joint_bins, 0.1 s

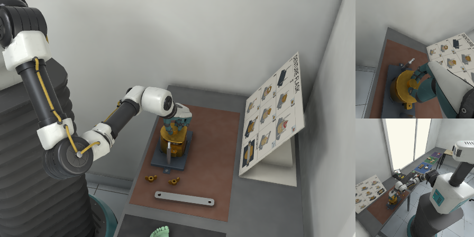R joints -20 44 119 32 -56 14, 372 -361 100, 0 0 -100, 99 13 0, 19, tips 16 30 123, 22 65 125, 6 63 124, -10 43 56, -22 42 50. Torso joints 445. Base. Camera -304 -1042 999, 53 53 -66, 72 -69 4

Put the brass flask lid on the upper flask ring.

128 125 126 127 129 125 10 128 128 128 128 128 128 128 128 128 128 128 128 128 128 128 128 128 128 128
